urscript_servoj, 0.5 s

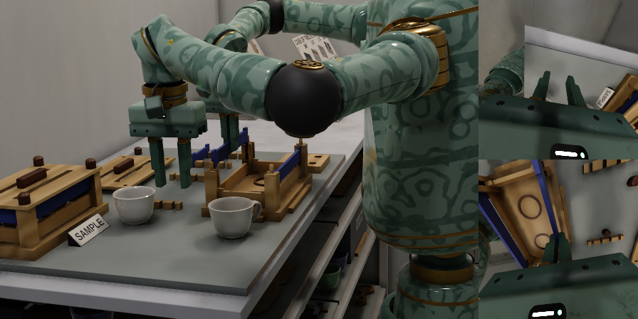R joints 108 27 -101 111 -114 97 -27, 431 -80 131, -1 0 -100, 98 -17 -1, 5. L joints 94 67 -75 111 136 -125 -12, 451 337 180, -1 -1 -100, 98 -18 -1, 32. Torso joints 286. Base. Camera 165 1401 500, 16 -95 -26, -99 -15 -5
servoj([1.8874, 0.4781, -1.7595, 1.9411, -1.9946, 1.6904, -0.4671]) # right
rq_move(244) # right
servoj([1.6371, 1.1613, -1.3043, 1.9379, 2.3729, -2.1741, -0.2119]) # left
rq_move(181) # left
set_torso([0.286])
set_base([0.000, 0.000, 0.0000])

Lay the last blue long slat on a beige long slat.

servoj([1.8093, 0.4689, -1.8019, 1.9287, -2.0583, 1.6241, -0.4301]) # right
rq_move(255) # right
servoj([1.6370, 1.1600, -1.3045, 1.9359, 2.3727, -2.1743, -0.2125]) # left
set_base([0.000, 0.000, -0.0001])
